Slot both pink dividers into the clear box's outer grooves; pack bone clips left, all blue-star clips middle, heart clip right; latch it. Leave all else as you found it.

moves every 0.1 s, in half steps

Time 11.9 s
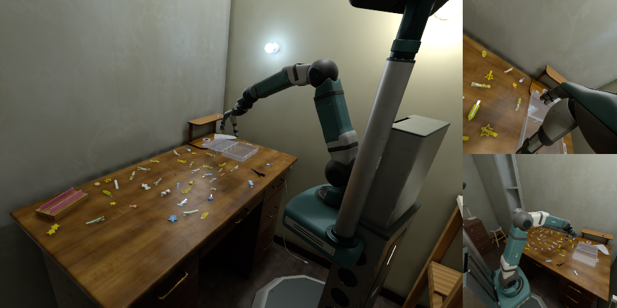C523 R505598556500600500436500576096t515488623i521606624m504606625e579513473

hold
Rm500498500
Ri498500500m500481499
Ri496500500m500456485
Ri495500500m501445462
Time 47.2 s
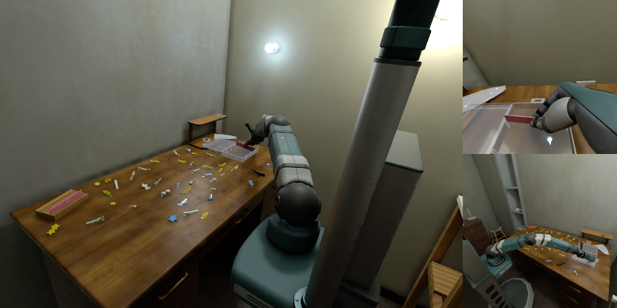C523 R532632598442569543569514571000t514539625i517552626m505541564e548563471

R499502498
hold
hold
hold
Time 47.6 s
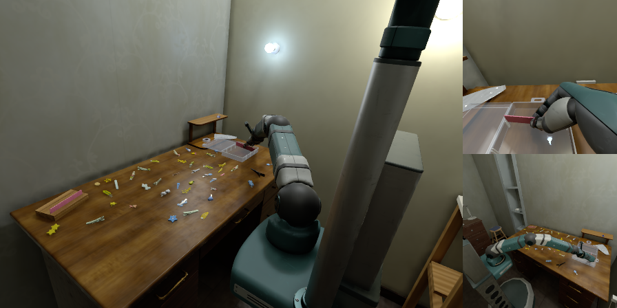C523 R532633598442569543569514571000t514539625i517552626m505541564e548563471

R500496500
R500494500
R500488500
R500486500
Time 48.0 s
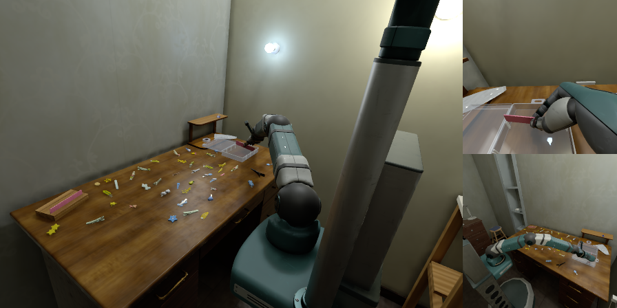C523 R532631598442569543569514571000t514539625i517552626m505541564e548562471

R500484500
R500484500
R500488500
R500490500
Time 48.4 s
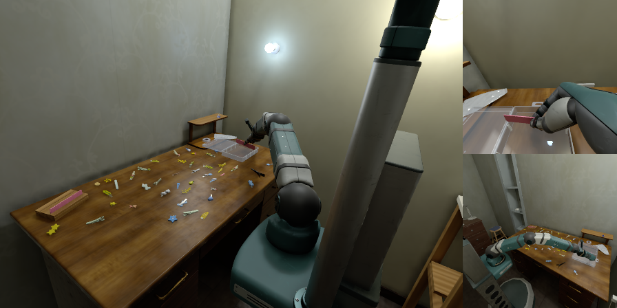C523 R532629598442569543569514571000t514539625i517552626m505541564e548561470

hold
hold
hold
R499500498502498499500
R499500498502496496500
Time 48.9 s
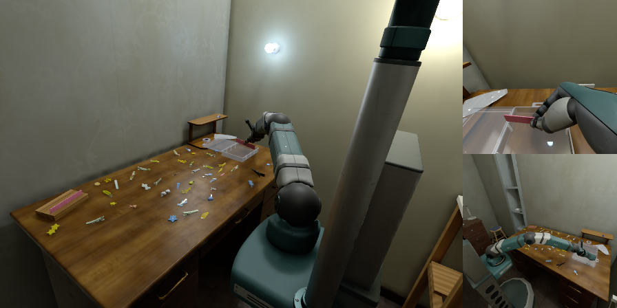C523 R532628598443570543569513571000t514539625i517552626m505541564e548560470

R499500498502496496500
R499502498500498497500
R500504500500498497500
hold
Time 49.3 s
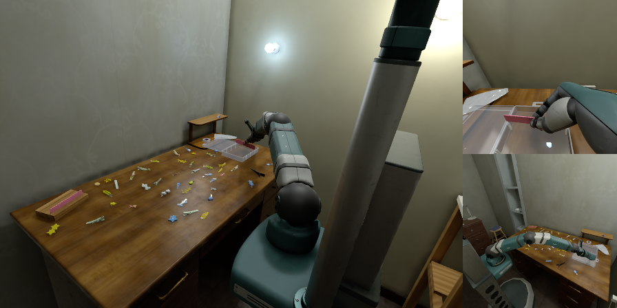C523 R532628598443571542568511573000t514539625i517552626m505541564e548560470

R501504502500500500500
R500502500
R499502498
hold
